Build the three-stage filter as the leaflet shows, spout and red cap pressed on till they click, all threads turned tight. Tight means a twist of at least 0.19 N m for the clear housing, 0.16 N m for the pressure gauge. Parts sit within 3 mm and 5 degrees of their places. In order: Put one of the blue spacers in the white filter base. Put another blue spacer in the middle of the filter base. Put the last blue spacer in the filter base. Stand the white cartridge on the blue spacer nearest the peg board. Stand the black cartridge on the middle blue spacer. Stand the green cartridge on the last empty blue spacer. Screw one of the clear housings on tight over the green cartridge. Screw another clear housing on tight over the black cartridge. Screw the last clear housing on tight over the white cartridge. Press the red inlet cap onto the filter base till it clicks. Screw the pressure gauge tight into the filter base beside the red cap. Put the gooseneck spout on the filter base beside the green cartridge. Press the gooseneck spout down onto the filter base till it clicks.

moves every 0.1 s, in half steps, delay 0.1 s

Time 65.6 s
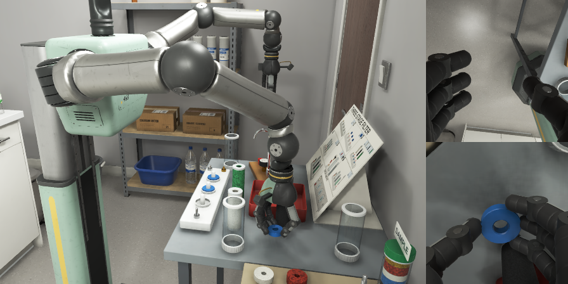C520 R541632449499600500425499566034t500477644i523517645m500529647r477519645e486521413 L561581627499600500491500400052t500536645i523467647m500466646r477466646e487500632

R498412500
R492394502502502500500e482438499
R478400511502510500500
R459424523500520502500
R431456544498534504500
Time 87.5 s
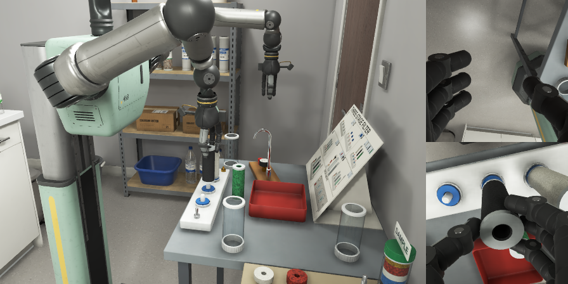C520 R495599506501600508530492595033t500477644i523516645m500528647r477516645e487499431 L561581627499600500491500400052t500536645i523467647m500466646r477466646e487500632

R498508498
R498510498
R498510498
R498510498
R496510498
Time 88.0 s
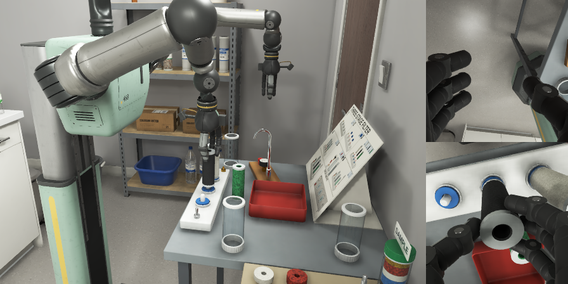C520 R495602506501600508530492595033t500477644i523516645m500528647r477516645e488501432 L561581627499600500491500400052t500536645i523467647m500466646r477466646e487500632

R496510498
R498508498
R498508500
R498508500
R498498498
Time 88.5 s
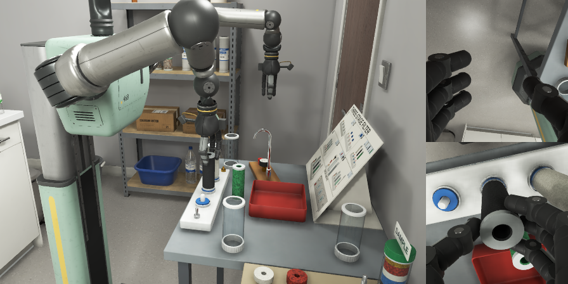C520 R495605506501600508530492595033t500477644i523516645m500528647r477516645e489503432 L561580627499600500491500400052t500536645i523467647m500466646r477466646e487500632

hold
hold
hold
hold
Rt500512496m500481495r500498499
Rt500509498m500486497
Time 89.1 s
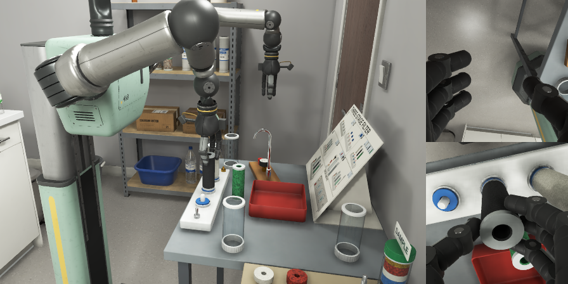C520 R495605506501600508530492595033t500477644i523516645m500528647r477516645e489503432 L561580627500600500491500400052t500536645i523467647m500466646r477466646e487500631

Rt500503499i500499500m500495499r500499500
Rt500500499i500501500m500501500r500501500
Rt500499500
Ri500501500m500501500r500502500
Rt500499500i500502500
Rt500497500i500504500m500503500r500504500
Rt500492500i500511501m500507500r500511501
R496496498t500489500i500515501m500509499r500515501
R496480498t500488500i500515501m500510499r500516501
R502464500i500511501m500506500
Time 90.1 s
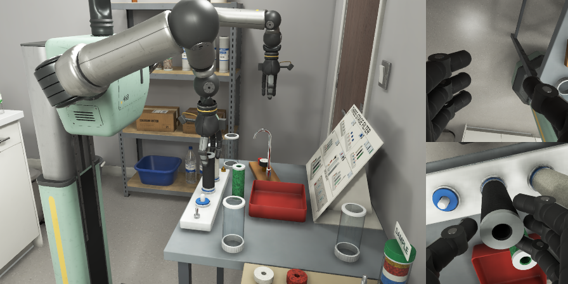C520 R495605506501600508530492595049t500469644i523527646m500536647r477526646e489503432 L561581627499600500491500400052t500536645i523467647m500466646r477466646e487500632

R524468501m500502500
R552484504498500500500m500499500r500503500
R582504507m500498500
R600520509496500502500i500501500m500497500e517514543
R582532505e517518541
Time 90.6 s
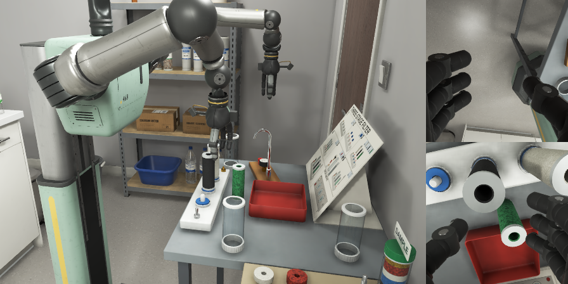C520 R506600507501600507530493595061t500461644i523537647m500541647r477537646e489501434 L561580627500600500491500400052t500536645i523467647m500466646r477466646e487500631

R552532504
R522520499
hold
hold
hold
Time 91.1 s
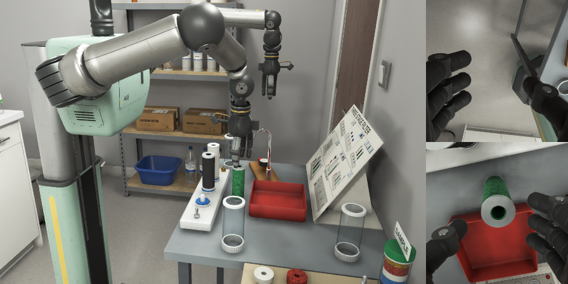C520 R520606508500600505530495595060t500461644i523538647m500539647r477537646e492505440 L561580627500600500491500400052t500536645i523467647m500466646r477466646e487500632

hold
hold
R498510500
R498522502500502498500
R498530502
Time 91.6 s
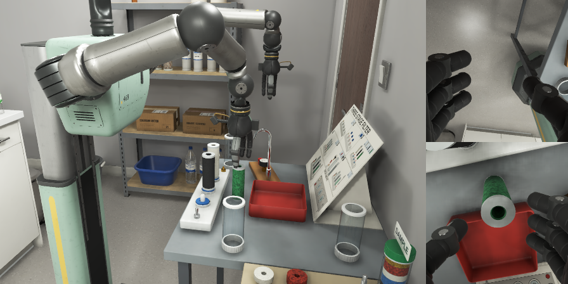C520 R520607508500600506530495595060t500461644i523538647m500539647r477537646e492505440 L561581627499600500491500400052t500536645i523467647m500466646r477466646e487500632

R498530500
R498528498
R498526498
R496516498
hold
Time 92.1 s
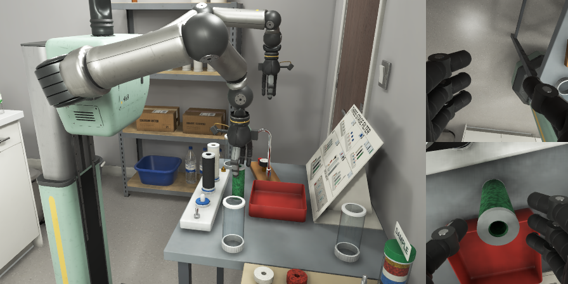C520 R520615508501600505531495595060t500461644i523538647m500539647r477537646e494511441 L561581627499600500491500400052t500536645i523467647m500466646r477466646e487500632

hold
hold
Rt500503500i500497500m500497500r500497500
Rt500507500i500493500m500493500r500493500
Rt500510500i500490500m500490500r500490500
Rt500512500i500489500m500489500r500489500
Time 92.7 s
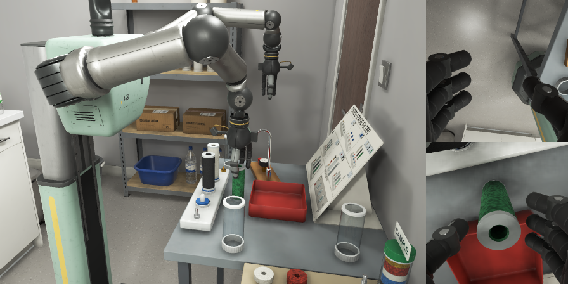C520 R520616508501600505531495595055t500463644i523535647m500536647r477535646e494511441 L561580627499600500491500400052t500536645i523467647m500466646r477466646e487500632

Rt500511500i500488500m500488500r500489500
Rt500502500i500499500m500499500r500499500
Rt500505499i500499499m500497499r500499500
Rt500510497i500497499m500494498r500497499
Rt500514495i500494498m500492497r500494498
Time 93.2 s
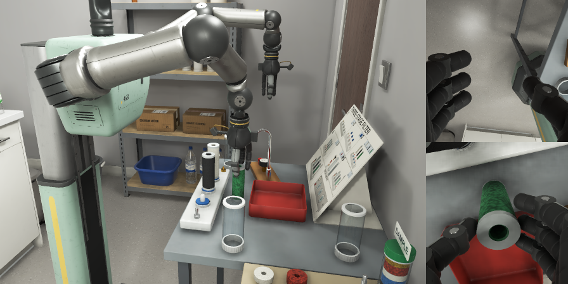C520 R520616508501600505531495595037t500473645i523525646m500527647r477525646e494511441 L561580627499600500491500400052t500536645i523467647m500466646r477466646e487500632

Rt500512496m500491498
R498490498t500513496i500494499m500486497r500494499
R498472498t500511498m500484497r500496500
R498460498t500511497m500483496r500496500
R496456498t500512496i500497499m500482495r500496499e490472502
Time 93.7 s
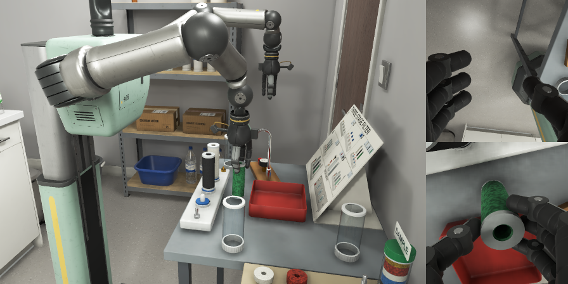C520 R520612508501600505531494595034t500477644i523518645m500529647r477518645e494510441 L561581627499600500491500400052t500536645i523467647m500466646r477466646e487500632

R496466498t500514496m500482496
R498480500
hold
R498498498
hold
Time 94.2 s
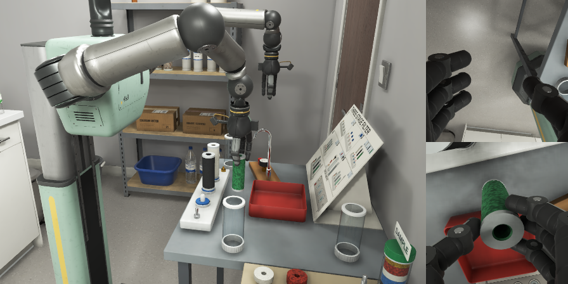C520 R520607508501600505531495595034t500477644i523517645m500529647r477517645e492505441 L561580627499600500491500400052t500536645i523467647m500466646r477466646e487500631

R496486494
R494464488
R487450466
R474452435
R451458420502498500500e461472415
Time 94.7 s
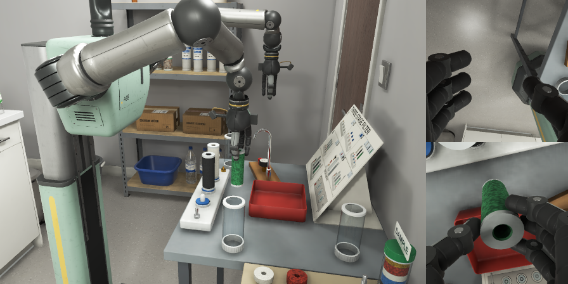C520 R518600504501600505531495595034t500477644i523517645m500529647r477517645e490502437 L561581627499600500491500400052t500536645i523467647m500466646r477466646e487500632

R421464420e453472411
R404472435502500500500e453482419
R398484453502500500500e460492433
R413502467e475504455
R447524482500500500500e493510478
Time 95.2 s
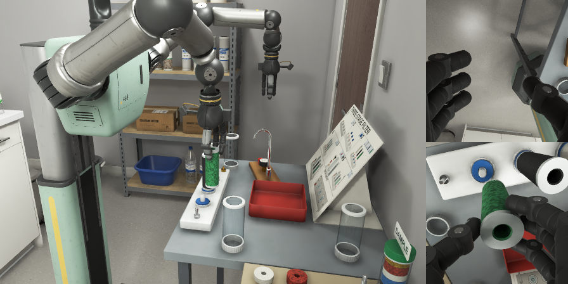C520 R496593486502600508530492595034t500477644i523517645m500529648r477517645e477496414 L561580627499600500491500400052t500536645i523467647m500466646r477466646e487500632

R476528493e506516494
R492514496e506510500
hold
Ri500498500m500481495
hold
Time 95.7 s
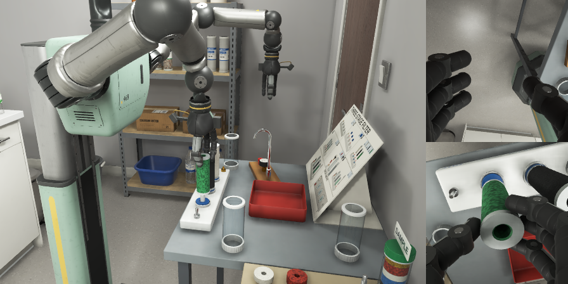C520 R491597485502600508530492595034t500477644i523517645m500529648r477517645e477498411 L561581627499600500491500400052t500536645i523467647m500466646r477466646e487500631

hold
hold
R498504498
R498508498
R498510498
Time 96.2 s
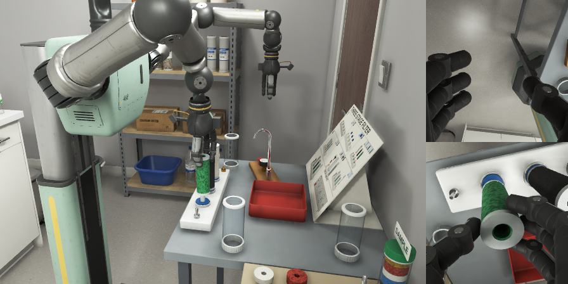C520 R491598485502600508530492595034t500477644i523517645m500529648r477517645e477498411 L561581627499600500491500400052t500536645i523467647m500466646r477466646e487500632

R498508498502500500500
R498508498
R498510498
R496510500
R496508500
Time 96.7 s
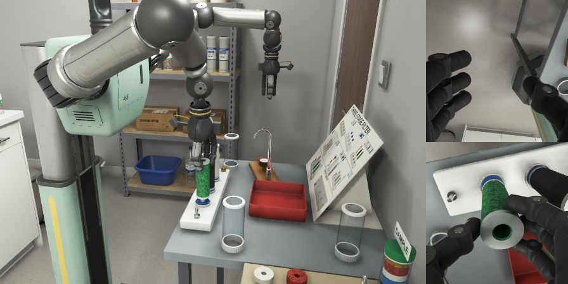C520 R491601485501600508530492595034t500477644i523517645m500529648r477517645e478501411 L561580627500600500491500400052t500536645i523467647m500466646r477466646e487500632

R498508498
R498510498
R498510498
R498510498
R498510498
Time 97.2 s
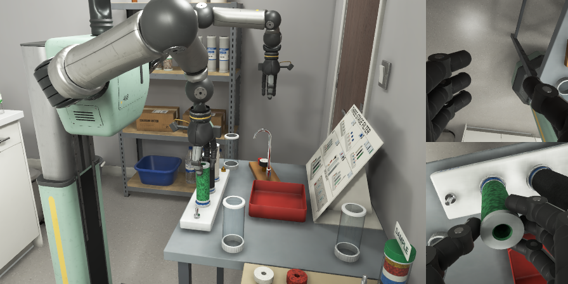C520 R491604485501600508530492595034t500477644i523517645m500529648r477517645e479503412 L561580627499600500491500400052t500536645i523467647m500466646r477466646e487500632

R496508498
R496496498
R498496498
hold
hold
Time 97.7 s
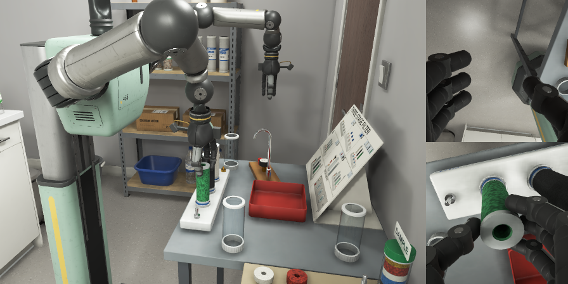C520 R491605485501600508530492595034t500477644i523517645m500529647r477517645e480504411 L561581627499600500491500400052t500536645i523467647m500466646r477466646e487500631

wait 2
Rt500506498i500499500m500490498r500499500
Rt500501500i500499500m500499500r500499500
Rt500499500i500501500m500501500r500501500
hold
R496500498t500499500i500502500m500501500r500502500
Ri500502500r500502500
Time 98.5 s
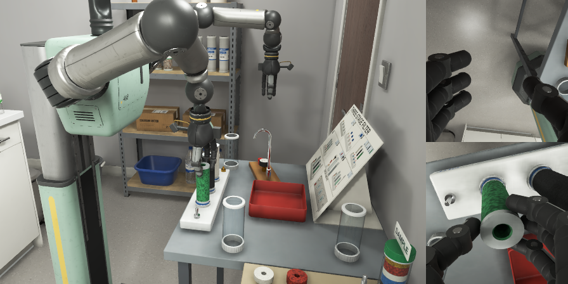C520 R491605485501600508530492595037t500476645i523518645m500531648r477518645e480503412 L561580627499600500491500400052t500536645i523467647m500466646r477466646e487500632

Rt500495500i500506500m500504500r500506500
R498496498500498500500t500491500i500512501m500507499r500513501
R498482498500492500500t500489500i500515501m500509499r500515501
R500466496500484500500t500488500i500515501m500510499r500515501
R504466486498470500500t500487500i500514500m500510499r500513501
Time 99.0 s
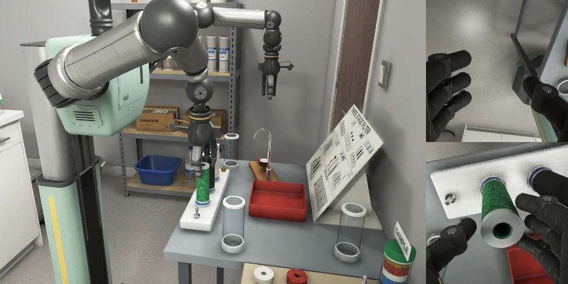C520 R491603485501600508527492596051t500468645i523529646m500537647r477529646e479503411 L561581627499600500491500400052t500536645i523467647m500466646r477466646e487500632

R513476472498454500500t500488500i500512500m500509500r500511501
R524484451498432500500m500505500e475490473
R534490435498414500500i500504500m500501500r500504500e471488471
R536494427498404500500m500499500e473490475
R536496429498402498500m500498500e479492481
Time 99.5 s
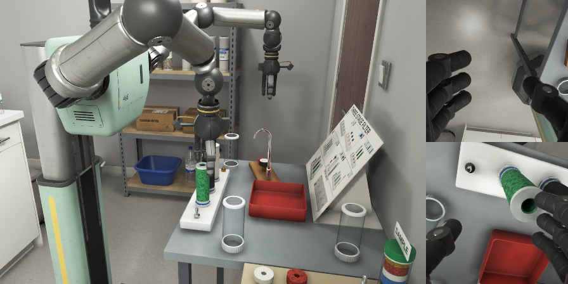C520 R497597475497600507476493597075t500454645i523545647m500547647r477544647e472499405 L561581627499600500491500400052t500536645i523467647m500466646r477466646e487500632

R536498429498400498500m500498500e484492487
R536500429498400498500e486490492
R538504427498398498500e488490494
R538506427498394496500e490490498
R532512433498400496500
